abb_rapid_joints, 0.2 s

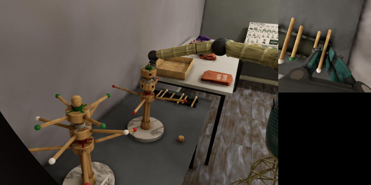R joints 88 34 70 46 -57 -72 -88, 977 -360 68, -2 31 -95, 100 6 0, 20. Torso joints 617. Camera 330 903 756, 44 -76 -47, -86 -51 2
MoveAbsJ [88.1,33.8,69.6,46.3,-57.3,-72.2,-88.2], vmax, fine, tool0;
g_MoveTo 20.5;
Set_torso [617.1];

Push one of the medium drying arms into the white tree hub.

MoveAbsJ [87.6,33.5,69.5,45.9,-57.1,-71.9,-88.6], vmax, fine, tool0;
